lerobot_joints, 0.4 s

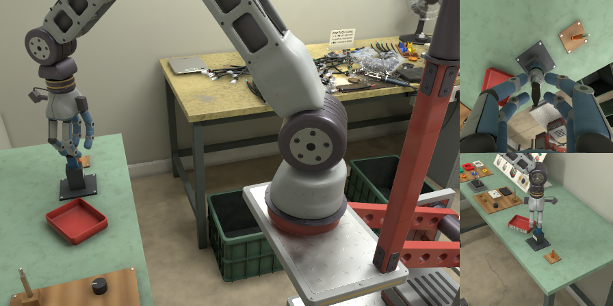R joints 33 30 102 0 49 90, 763 -301 125, 0 0 -100, -54 -84 0, 25, tips 19 -20 146, 18 21 146, -18 20 147, -18 -20 146. Torso joints 367. Camera 665 598 613, -27 -81 -52, -95 31 0
{"j1.pos": 32.9, "j2.pos": 29.8, "j3.pos": 101.5, "j4.pos": 0.1, "j5.pos": 48.8, "j6.pos": 89.8, "grip.pos": 20, "thumb_x.pos": 18.7, "thumb_y.pos": -20.2, "thumb_z.pos": 146.5, "index_x.pos": 18.4, "index_y.pos": 21.1, "index_z.pos": 146.2, "middle_x.pos": -18.4, "middle_y.pos": 20.0, "middle_z.pos": 146.6, "ring_x.pos": -18.4, "ring_y.pos": -20.3, "ring_z.pos": 146.4, "t1.pos": 366.6}

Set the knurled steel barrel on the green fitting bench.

{"j1.pos": 31.5, "j2.pos": 30.5, "j3.pos": 100.2, "j4.pos": 0.1, "j5.pos": 49.1, "j6.pos": 144.6, "grip.pos": 19, "thumb_x.pos": 18.7, "thumb_y.pos": -20.5, "thumb_z.pos": 146.6, "index_x.pos": 18.4, "index_y.pos": 21.1, "index_z.pos": 146.5, "middle_x.pos": -18.4, "middle_y.pos": 12.4, "middle_z.pos": 146.6, "ring_x.pos": -18.4, "ring_y.pos": -12.7, "ring_z.pos": 146.4, "t1.pos": 366.6}
